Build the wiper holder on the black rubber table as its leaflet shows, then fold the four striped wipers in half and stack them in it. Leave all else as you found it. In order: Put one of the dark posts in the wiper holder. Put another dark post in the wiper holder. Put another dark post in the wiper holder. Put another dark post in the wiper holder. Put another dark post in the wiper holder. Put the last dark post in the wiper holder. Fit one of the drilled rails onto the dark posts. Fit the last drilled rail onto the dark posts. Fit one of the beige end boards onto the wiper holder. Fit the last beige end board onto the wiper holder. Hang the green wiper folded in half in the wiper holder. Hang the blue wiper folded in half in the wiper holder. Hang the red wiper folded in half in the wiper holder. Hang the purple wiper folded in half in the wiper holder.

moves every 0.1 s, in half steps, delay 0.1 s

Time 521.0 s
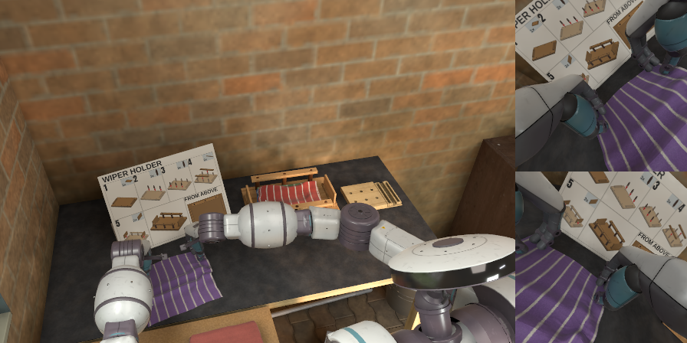C539 R448807514500600500453500588014t521541653i530575654m506575655e577752492 L406807495500600501521501402014t521459653i530425654m506425655e435746359

L500510500
Li501499500
L500510500i501498500
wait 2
R499508502 L501510503i500498501
R499508504 L500510504
R497508507t500499501 L499510508496500499500
R497508514m500501500 L498510510
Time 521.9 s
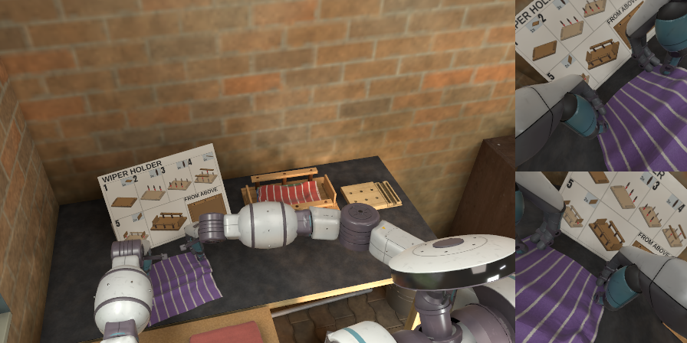C539 R447807515500600500453500588014t521541653i530575654m506575654e577752492 L406807496500600501521501402014t521460653i530426654m506425655e435746359

R496508518 L497510514
R497508520 L497508514i501495502m500499500
R496510522t499504499 L496508516i501494502
R497510525t499505498 L496508516i500493502
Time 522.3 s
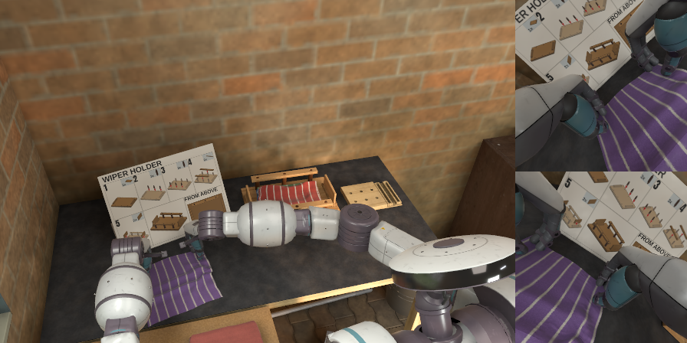C539 R447807517500600499453501588018t522536655i530575654m506576654e576752491 L406807497500600499521499402012t521460653i530428654m506425654e435746362

R497510525t499506498 L496508516i500492502
R496508522t498507498 L494508515i500491502
R496508522 L494508515i500491502
R497508520t499505499 L494508515i500490502m500499500
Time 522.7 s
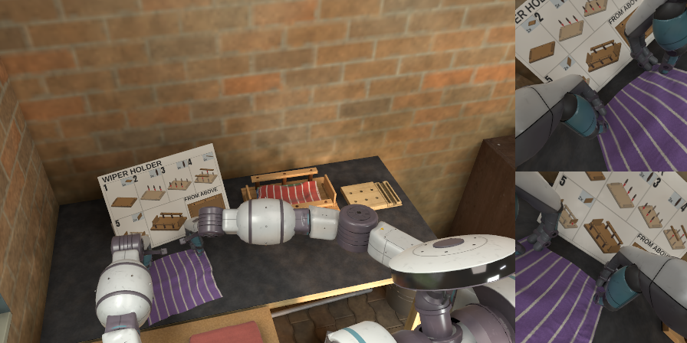C539 R446807521500600499453501588014t521540653i530573654m506576654e575752491 L405807500500600499521499402013t521459653i530428654m506425654e435747365

R497506520i500503501 L496508516
R497506520m500499500 L497508514
R496504518i500504501 L495506513i500491502
R496500516 L496502511
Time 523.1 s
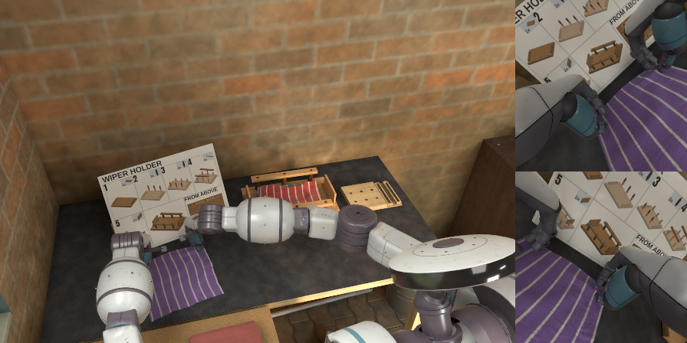C539 R446807524500600499453501588011t521542653i530573654m506575654e575752490 L405807502500600499521499402014t521459653i530426654m506424654e435747367

R495496513t500501499 L496498511502500501500i501491502
R496492509i500503501 L496494509
R499486504t500498500m500501500 L498488506i501496501m500501500
R500480500t500497501i500499500 L500482500i500500501
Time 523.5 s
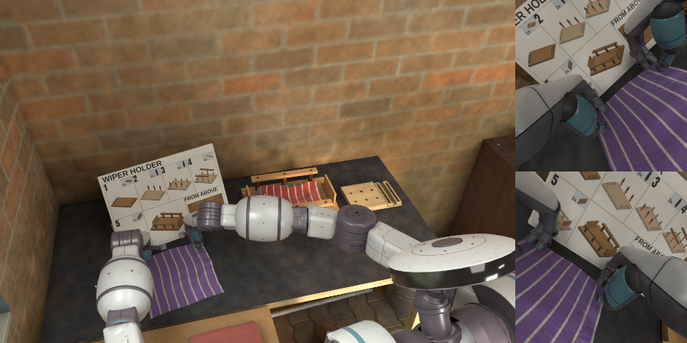C539 R445806526500600499453501588012t521544652i530577655m506575654e574751490 L404806504500600500521500402018t521459653i530418656m506424654e435748369

R502480494 L502478494i499506499
R504480484i500498499e506484507 L504480484i499507498
R509486469e512488513 L509484471i500506498
R514488456i500499500e517492517 L512488457
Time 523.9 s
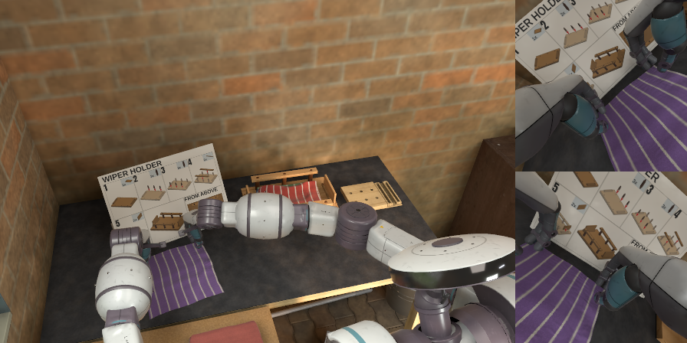C539 R446802523500600500453500588014t521541653i530575654m506576654e575748491 L405802502500600500521500402015t521459653i530424655m506425654e435746365

R520496441 L517494449i500501500
R521496438 L518498445
R521500438 L520504446
R520502441 L518506451
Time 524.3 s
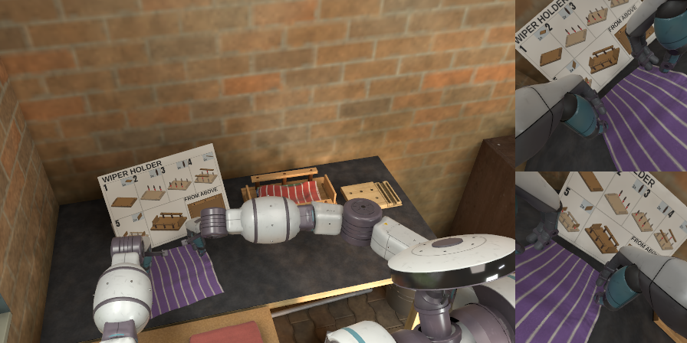C539 R450801511500600500453500588014t521541653i530575655m506576654e580749495 L409801491499600500521501402014t521459653i530424655m506425654e435744354

R518504451e510500508 L515506461
R513504460 L510504474
R506502479 L505504487
hold
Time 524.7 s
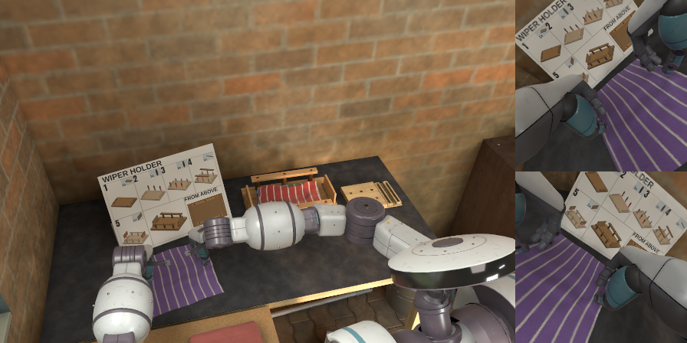C539 R453802503500600500453500588014t521541653i530575655m506576654e582749496 L411802485500600500521501402014t521459653i530425655m506425654e436743348

R500502500 L500502500
hold
hold
R500500500500498500500t501496500i500504500m500503500 L503500499t500504500i500496500m500496500
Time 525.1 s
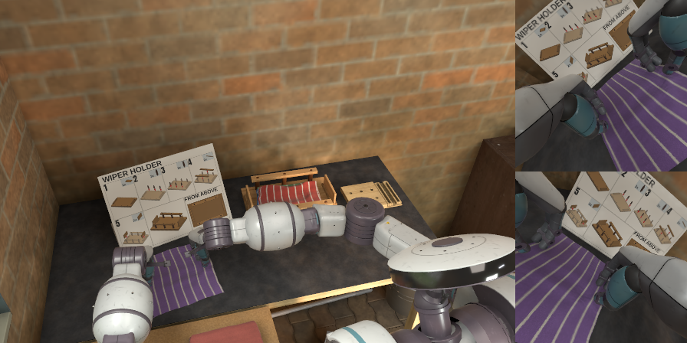C539 R453802503500600500453500588014t521541653i530575655m506576654e582750496 L411802485500600500521500402014t521459653i530425655m506425654e436743348

R500502500t501493500i500507500m500507500 L503502499500498500500t500507500i500493500m500492500
R502504501500496500500t500492500i500508500m500508500 L503504497500496500500t500508500i500492500m500492500
R504506501500494500500 L506504496502494501500i500495500
R504506501500494500500t500497500 L507506494502494501500
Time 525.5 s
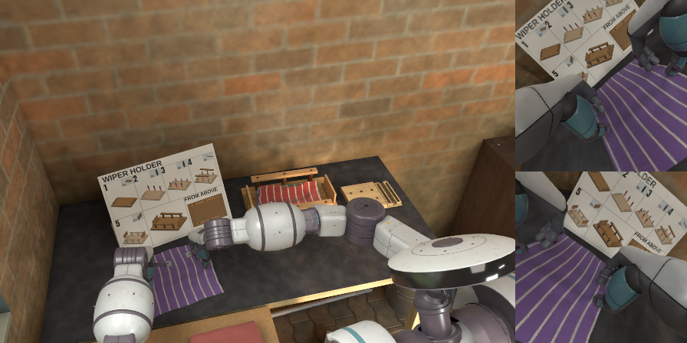C539 R453802503500600500451500587028t521534653i530582655m506583654e582750496 L411802485500600500523500403028t521466653i530418655m506418654e436743347

R504508500500494500500 L507506494502494501500
R503510499 L503508497
R502512501500496500500 L503510499500496500500
R499510502 L503510499
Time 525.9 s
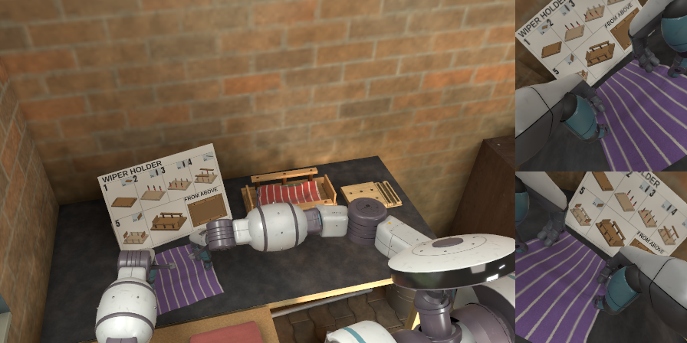C539 R454804503500600500448500585031t521532653i530583655m506584654e583751497 L413804484499600501526501403030t521467653i530416655m506417654e436743345

R499510502500498500500 L503510499
R500506500 L500506500
R501504498 L500504500
R500502500 L500502500
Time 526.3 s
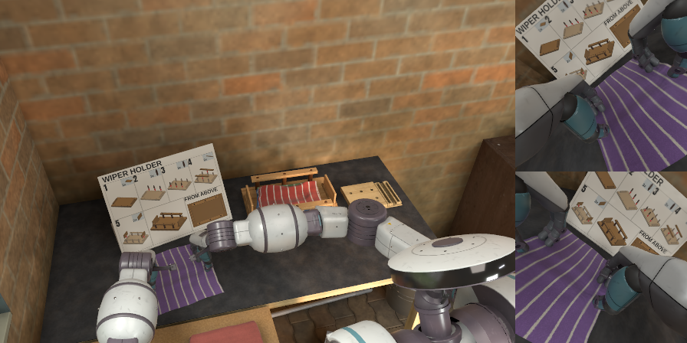C539 R454806503500600500447500585031t521532653i530583655m506584654e584752497 L413805484500600501527501404030t521467653i530416655m506417654e436743345

hold
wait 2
R500502500 L500502500
R500506500 L500506500
R500508500 L500508500
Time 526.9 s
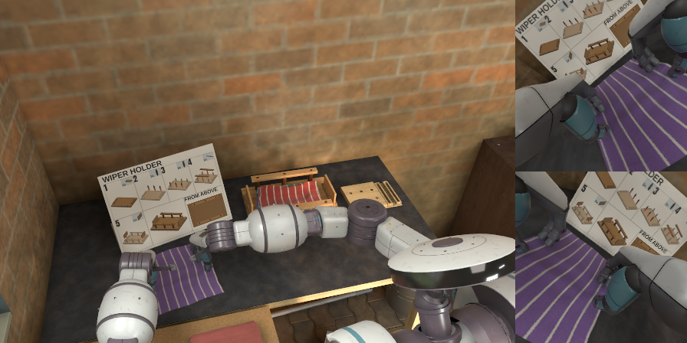C539 R454806503500600500447500585031t521532653i530583655m506584654e584753497 L413806484500600501527501404030t521467653i530416655m506417654e436743346

R500508500 L500510500
R500508500 L500510500
R500510500 L500512500
R500512500
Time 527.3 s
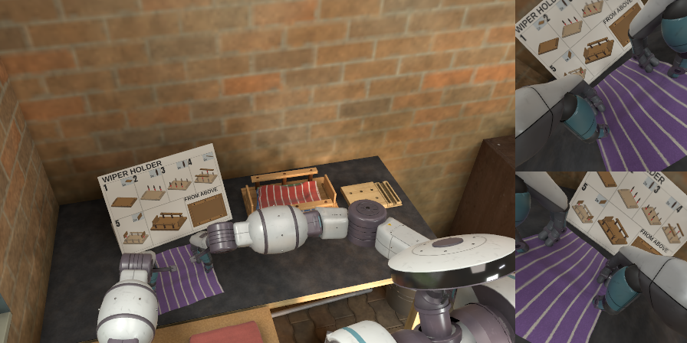C539 R454807503500600500447500585031t521532653i530583655m506584654e584753497 L413807484499600501527501404030t521467653i530417655m506417654e436743346

hold
R500510500
Rm500499500 Lt501501500
hold
Lt502501501
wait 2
Rt500503500i500496500m500496500 Lt501498500i500503500m500503500
Rt500504500i500495500m500495500 L500510500t501495500i500505500m500504500
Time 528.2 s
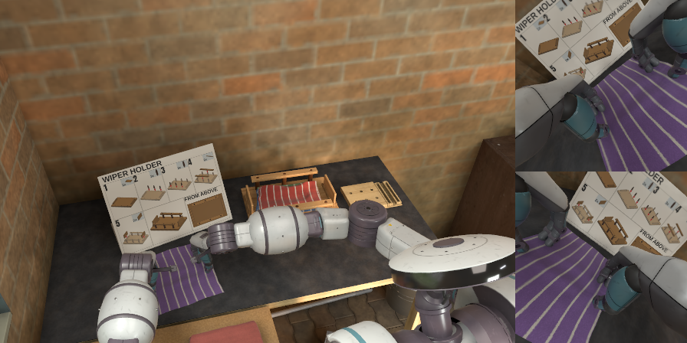C539 R454807503499600500447499585031t521532653i530584655m506584654e584754497 L413807484499600501527501404030t521467653i530416655m506417654e436743346

Ri500494500m500495500 Lm500504500
R500512500t500504500i500499499m500495500 Lt501495500i500506500m500504500
Rt500503500 L497512501t501498499i500501499m500499500
Rt500503500 Lt502487497i500507498m500503499
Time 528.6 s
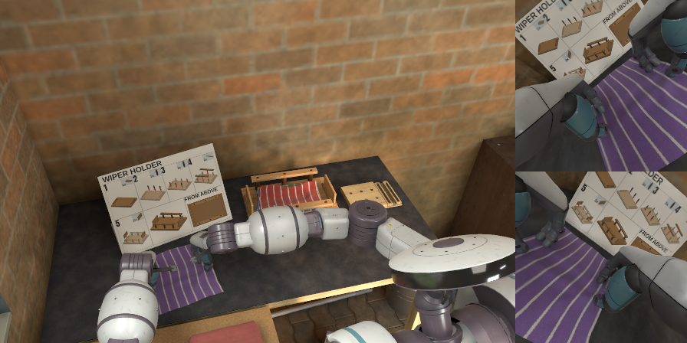C539 R454807503499600501447499585023t522537653i530583655m506578655e584754497 L413807483499600501527501404024t521466654i530422655m506422654e436743346

Rt500507498i500491499m500497499 Lt503476493i500513496m500506498
Rt501517495i500485497m500493498 Lt503469490i500517495m500510497
R500510500t503526491i500481495m501490496
Ri499486495m500490496 Lt501488496i500508497
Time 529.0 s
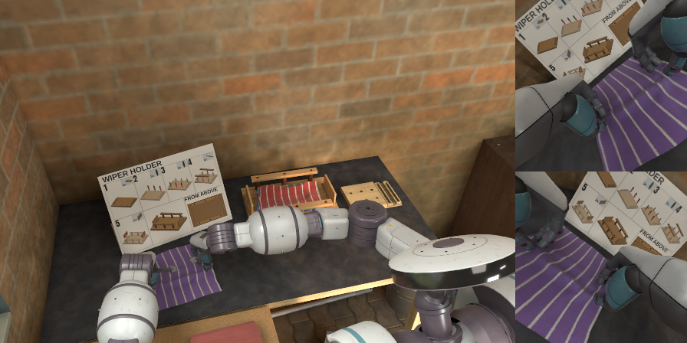C539 R454808503500600501447499585013t522543652i530575653m506578654e584754497 L413807484500600501527501404000t523449649i530431652m506426653e436744346

R501508498t501511496m500493497 Lt500492498i499506498m500501500
Rt500504499i500496499m500497500 Lt500496499i499504499m500499501
Rt500500501i500497500m500499501 Lt499500501i500503500m500498502
Rt500497502i500499501 Lt500503502i500501501m500498502
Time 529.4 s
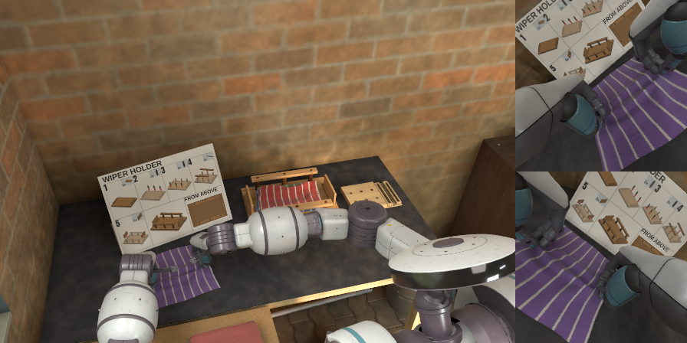C539 R454808503500600500447500585000t522555648i529568651m506570651e584754497 L413807484499600501527502404000t522448649i529431652m506430652e436743346

Rt500495502i500500501m500500501 Lt500504502i500500501
Rt500495502i500501501m500500501 Lt500503501i500499501
Rt500494502i500502501 Lt500503501i500498501
Rt500494502i500503501m500501501 Lt500504501m500499501
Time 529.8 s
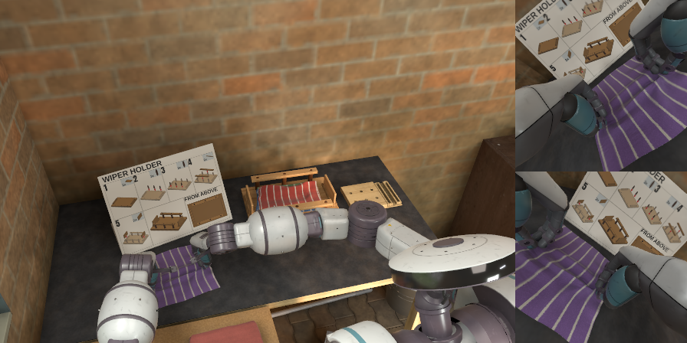C539 R454808503500600500447500585000t522551650i530568653m506570653e584754497 L413807483499600501527501404000t522451651i529432653m506429653e436743346

Ri500504501 Li500497501
Rt499495502 Lt500505501
R500504500t499495502 L500506500
R500498500t499494502m500502502 L500502500500498500500t500504502m500498501
R497490501i500502501 L500496500i500497501
R497482501m500501501 L500488500t500503501
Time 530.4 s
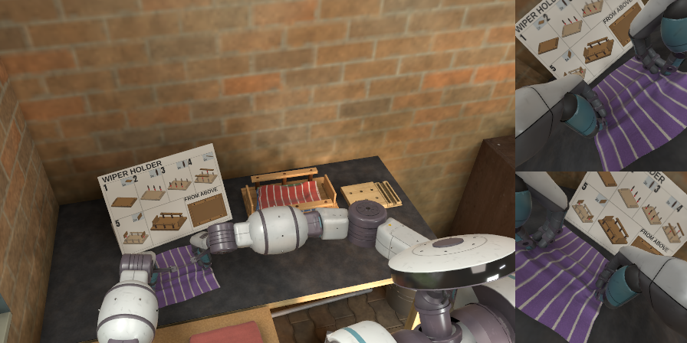C539 R454808503500600500447500585004t522546652i530571654m506570653e584754497 L413807484499600501527501404003t522453652i529431654m506429654e436743345

R498478506t500499500 L500482500
R498480510t500497500i500503500m500504500 L501478498m500501500
R495488519t500497500i500504500m500505500 L501484498498500499500t500503500i500496500m500497500
R496494516500502500500 L501490498t500504500i500495500m500496500
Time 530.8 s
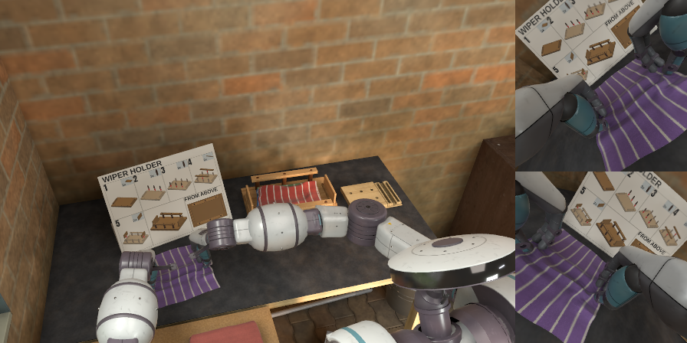C539 R454804504500600500447500585009t521543653i530572654m506572654e584752497 L413804483499600501528501404008t521456653i529429654m506427654e436743345

hold
R499500502 L500500500
hold
R500500500 L500500500
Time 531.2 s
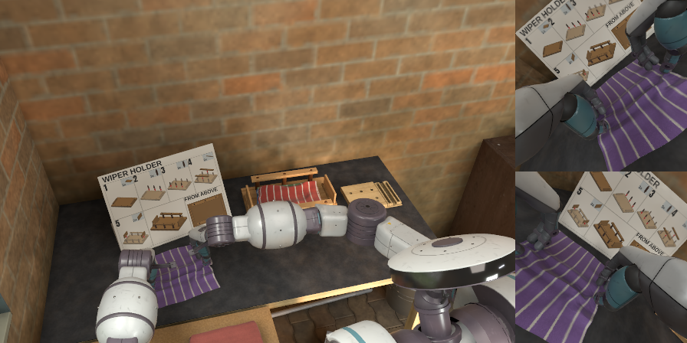C539 R453803506500600500448500585015t521540653i530576654m506576655e583752497 L413803483500600501528501404016t521460653i529424654m506424654e436743345

R500502500
R500504500
R500506500
R500506500
R500506500
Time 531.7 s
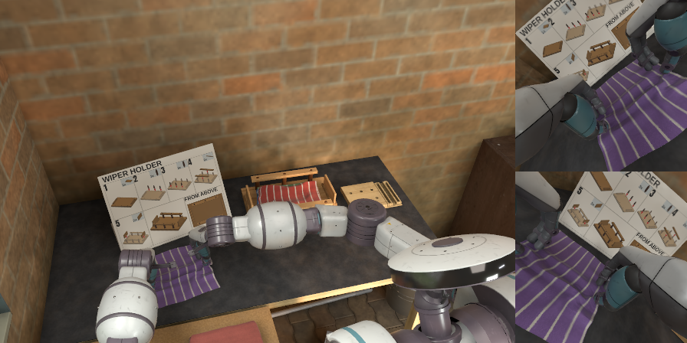C539 R453804506500600500448500585016t521540653i530576654m506576655e583752497 L413803483500600501528501404016t521460653i529424654m506424654e436743345

R500506500
R500508500
R500508500
hold
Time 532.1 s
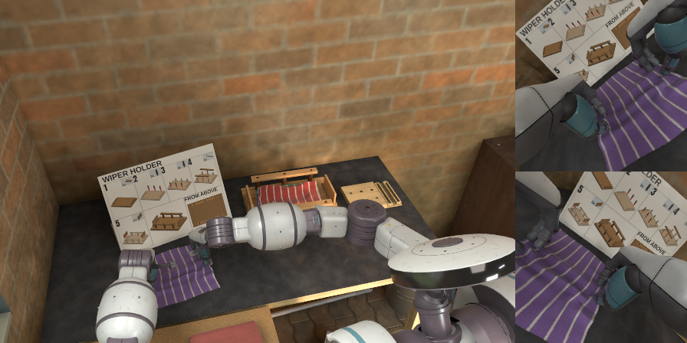C539 R453805506500600500448500585016t521540653i530576654m506576655e583753497 L413803483500600501528501404016t521460653i529424654m506424654e436743345

R500502500
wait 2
R500498500t500497500i500503500m500502500 L500498500t500503500i500497500m500497500
R501496498t500494500i500506500m500506500 L499496502t500507500i500494500m500494500
R501492498t500492500i500508500m500508500 L500494504t500508500i500492500m500493500
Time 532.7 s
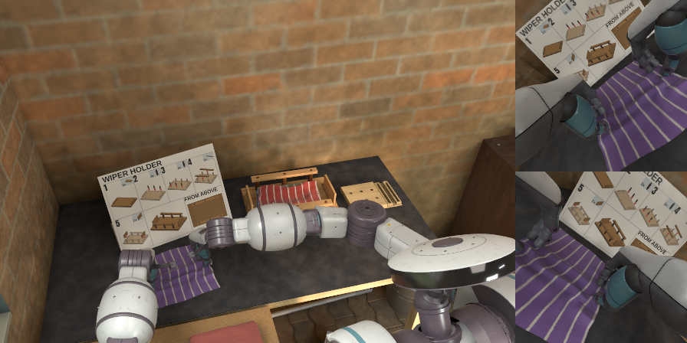C539 R453805506500600500448500585018t521539653i530577654m506577655e583753497 L413803483500600501528501404018t521461653i529423654m506422654e436743345

R501490498500498500500 L500494506
R501488496 L500496506502500501500m500497500
R502490494 L497498507
R503494493 L497502507
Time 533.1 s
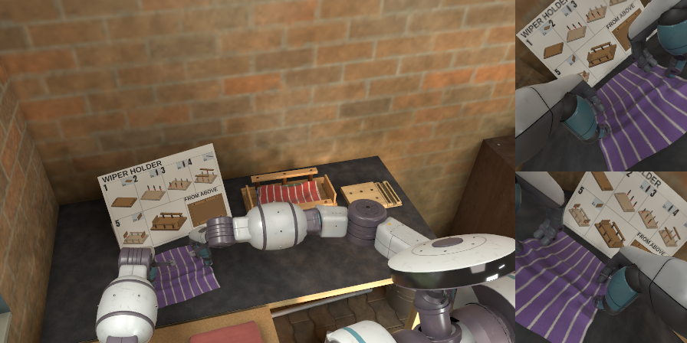C539 R453804505500600500447500585031t521532653i530584654m506584655e584752497 L413802484500600501528501404031t521468653i529416654m506416654e436743346

R503498493 L496506509
R502506494 L497512507
R501510498 L499514504
R500514500 L499514502
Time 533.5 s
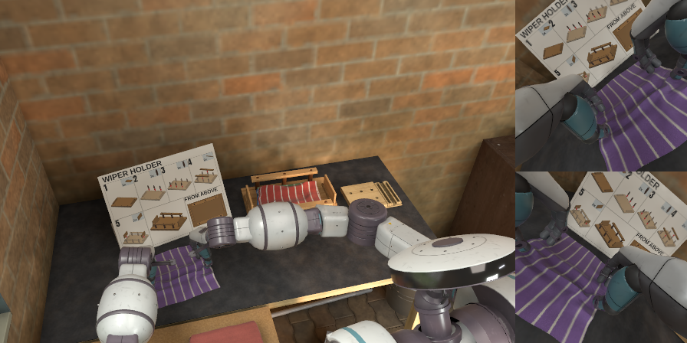C539 R454803504500600500447500585032t521532653i530584654m506584655e584752497 L412803486500600501528501404032t521468653i530416654m506416654e436743347

R500512500 L500512500
R501510498 L502510501
R500506500 L500506500
hold
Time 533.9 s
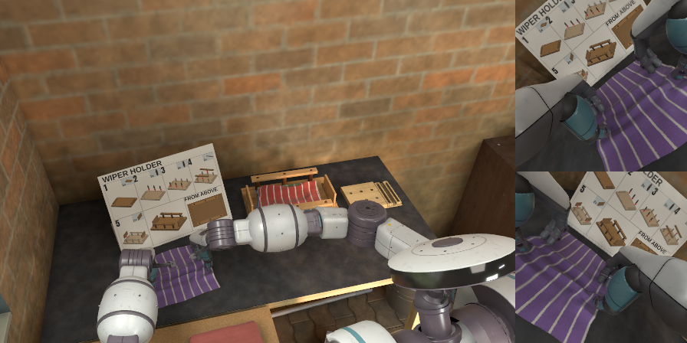C539 R454806504500600500447500585032t521532653i530584654m506584655e584754497 L412805486499600501528501404032t521468653i530416654m506416654e436744348

R500502500 L500502500
hold
hold
hold
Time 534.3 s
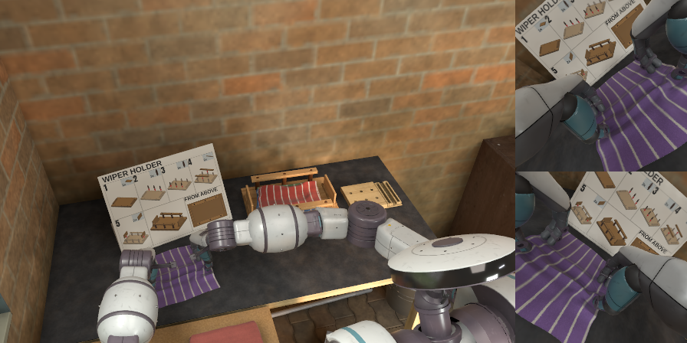C539 R454806504500600500447500585032t521532653i530584654m506584655e584754497 L412806486499600501528502404032t521468653i529416654m506416654e436744348

hold
R500504500 L500502500
R500506500 L500506500
R500508500 L500508500
R500506500 L500508500
R500506500 L500506500
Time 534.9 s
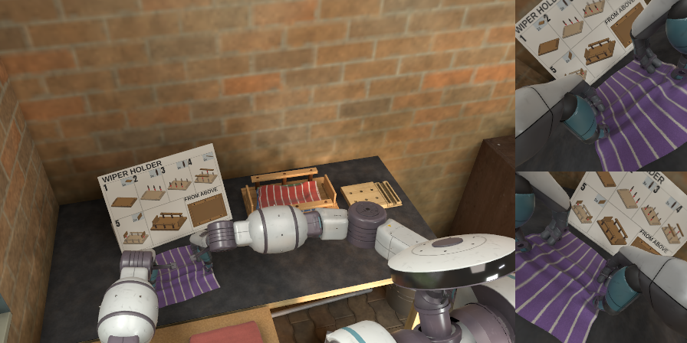C539 R454807504500600500447500585032t521532653i530584654m506584655e584755497 L412807486499600501528502404032t521468653i530416654m506416654e436744348

R500506500 L500508500
R498508499
Lt500500501
hold
Rt501499501i500499501 Lt501496500i500502500m500501500
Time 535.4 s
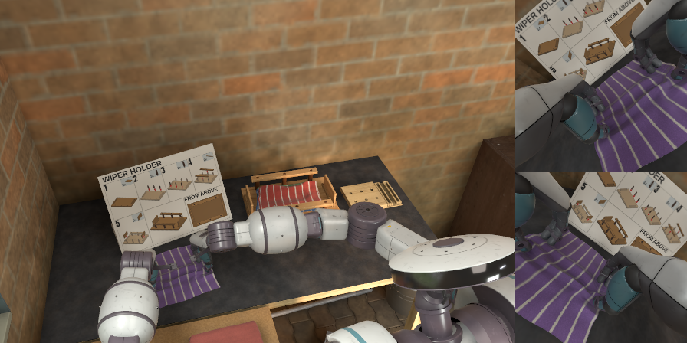C539 R454807504500600500447500585032t521532653i530585654m506585655e584755497 L412807486499600501528502404032t521468653i529415654m506416654e436744348

Lt501493498i500504499m500503499
hold
Ri501500500 Lt501495499i500502500m500502500
Lt500499500i500500501
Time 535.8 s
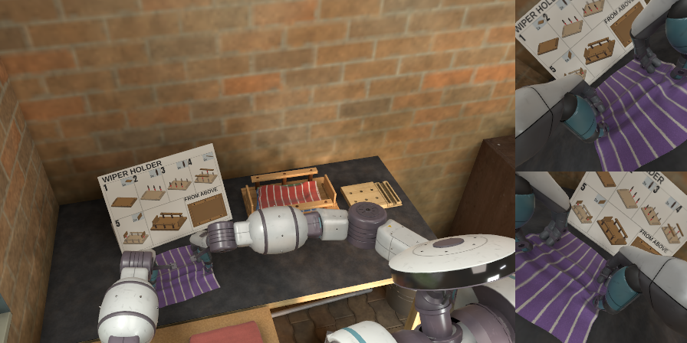C539 R454807504500600500447500585032t521532654i530584655m506585655e584755497 L412807486499600501528502404025t521464652i529419654m506418654e436744348

Lm500499501
Rt501502500i500497500m500498500 Lt500499500m500500501
Rt501506500i500494500m500495500 Lt501492499i500504499m500502499
R498508499502500501500t500506500m500495500 L499510502t501485497i500508498m500505499
Rt500506500i500497500m500495500 Lt502484496i500510497m500506498
Ri500498499m500495500 Lt501487496i500510497
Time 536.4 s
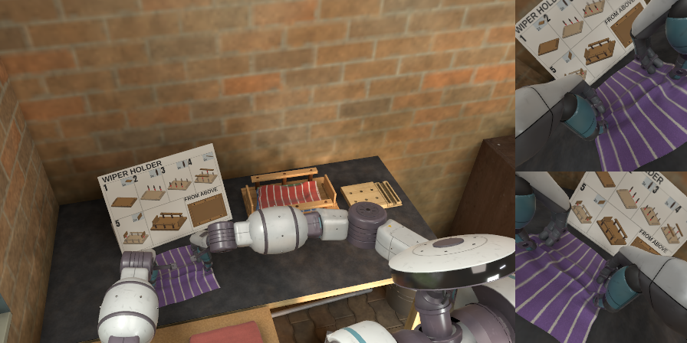C539 R454807504499600501447499585025t521535654i530581655m506580655e584755497 L412807486499600502528502404014t522455651i529421654m506421653e436744348

Rt501501499m500495500 Li500509498m500504499
Rm500495500 Lt500496499
Rm500495500 L498508499m500503500
R499506502m500494500 Lt500496500i500505499m500502500
Rt501500500 L499510497i500506499m500503500
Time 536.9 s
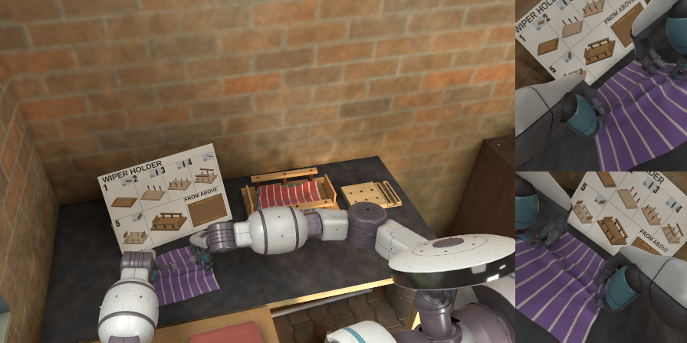C539 R454807504500600500447499585021t521536653i530580655m506574655e584755497 L412807486499600502528502404000t523448649i529428652m506427652e436745348

R500508500t501507499i500496499m500498499 Lt500495499
Rt501514497i499491498m500496497 Lt501494498i500508498m500503500
R500508500t502520495i499487497m500494497 Lm500503500
Lt501494498
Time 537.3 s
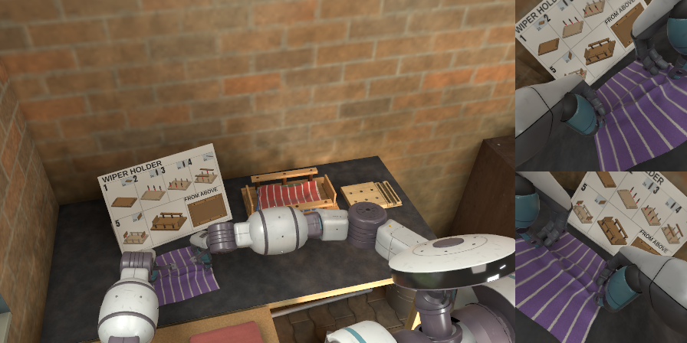C539 R454808504500600501447499585010t521542652i530575653m506571654e584755497 L412807486499600502528502404000t523446649i530428653m506430652e436745348

R499508504i500493498m500496499 L501510498i500509497
Rt500508497i500494498m500496499 Lt500493498
Lm500502499
R499508502i500494498m501496499 Li500510497
Rt501509497i500493498m501495499
hold
Lt500493498
Rt500510497i500493498m500495498
hold
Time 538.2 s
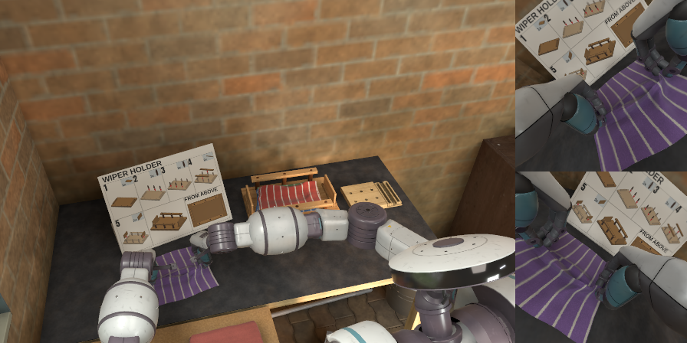C539 R454808504500600501447499585000t523549651i530570653m506567653e584755497 L412807486499600502528502404000t523446650i530428654m506432653e436744348

Lt500492497i499510497m500502500
Ri500492497 Li499511497
R500508500 L500510500m500503499
R500506500t500511496 L498508499
R499504502 L498506499t501491497i500511496
R499500502 L499504497m501503499
R500498500 L501500498
R500494500 L501498498
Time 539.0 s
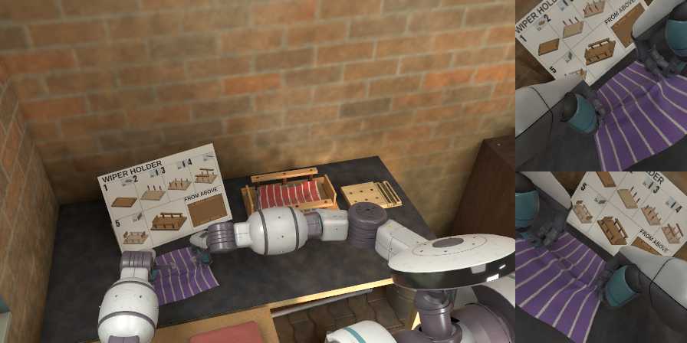C539 R454808504500600501447499585000t523549651i530570653m506567654e584755497 L412807486499600502528502404000t523446650i530429654m506432653e436744348

R497490501m500494498 L500494500m500503499
R497486501 L500488500i500511496
R498484499 L502484501t501490496
R501484498 L502484501
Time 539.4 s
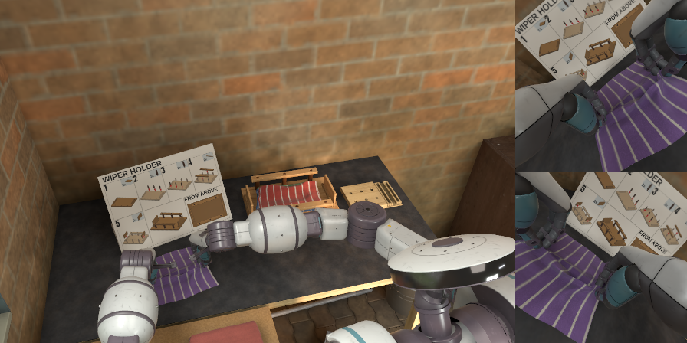C539 R454806504500600501447499585000t523549651i530570653m506567654e584755497 L412805486499600501528502404000t523446651i530430654m506433653e436744348

R500484500 L500484500
R500484500 L498482499
R500482500e499482502 L500484500
R500482500e499474504 L500486500
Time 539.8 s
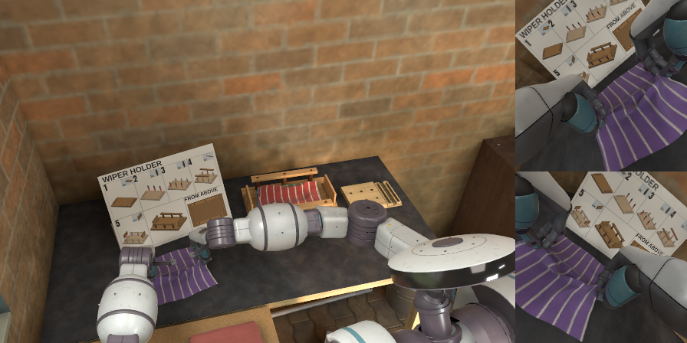C539 R454802504500600501447499585000t523549651i530570653m505567654e584753497 L413802486499600502528502404000t523446651i530430654m506433653e436744348

R500486500e499472504 L500490500
Re499488502
hold
hold
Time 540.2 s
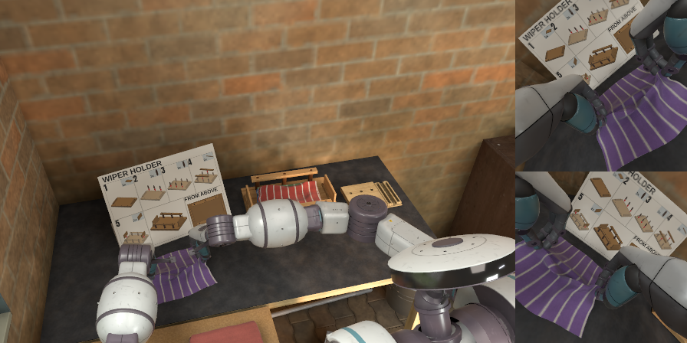C539 R454800504500600501447499585000t523549651i530570653m505567654e584749498 L413800486499600502528502404000t523446651i530430654m506433653e436743347

hold
hold
R500492500 L500492500
R500482500 L500482500500502500500
R502466501 L500466500
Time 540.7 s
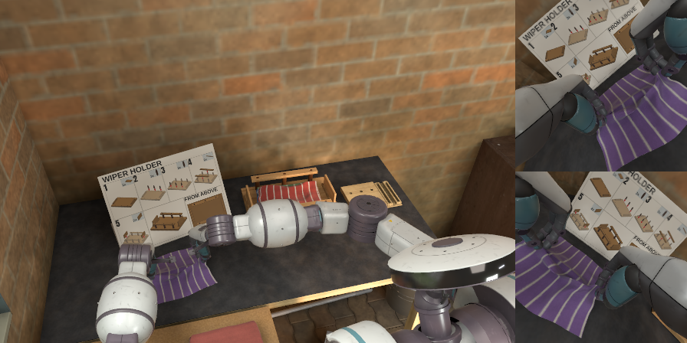C539 R454799504500600501447499585000t523549651i530570653m505567654e584749498 L413800486499600501528501404000t523446651i530430654m506433653e436743348

R503456499e500456504 L500456500
R504446500498502499500e500436504 L499446502498502499500
R505440498e501440503 L499440502
R507440498498504499500e504458501 L501440503498504499500
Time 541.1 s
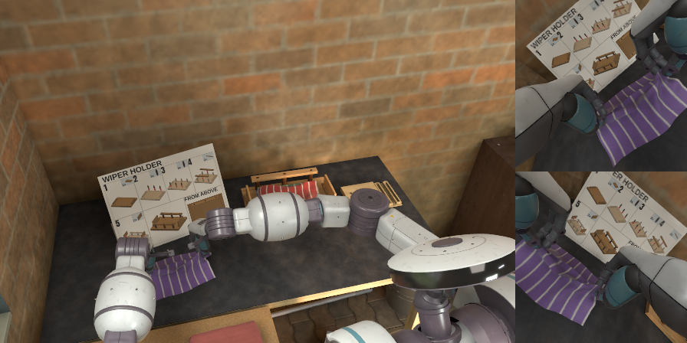C539 R454791504500600500447499585000t523549651i530570653m505567654e584741498 L412791486500600501527501404000t523446651i530430654m506433653e436742348

R511442500500504500500e501464503 L507440505500504500500
R516444502500504500500e511452506 L512446509500506500500
R522450504500504500500e516442508 L517448511500506500500
R533458508500506500500e525452514 L529460513498506499500
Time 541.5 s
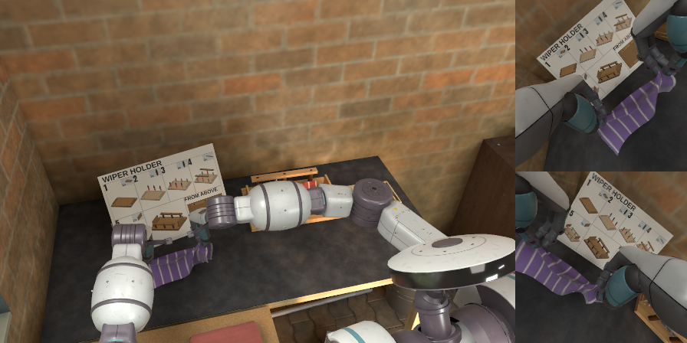C539 R456780504500600500450500586000t523549651i530570653m505567654e585732499 L414779487500600501524501403000t523446651i530430654m506433653e435741350

R543472510498506499500e535472520 L541472515498504499500
R551482511498506499500 L551482519498504499500
R556486515500506500500 L554486522500506500500
R561494514499506497500 L556492521500506500500
